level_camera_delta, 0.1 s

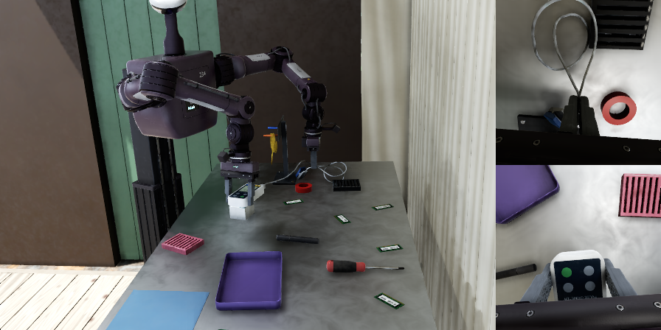R -69 606 1525, -8 98 -16, -88 1 47, 65. L 210 662 1981, -2 100 0, -17 0 -99, 3. Base. Camera 1585, -2 31 95, 100 7 0

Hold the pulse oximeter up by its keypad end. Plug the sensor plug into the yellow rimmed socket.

R500499500500500500490 L500455498501500500497 B500500500
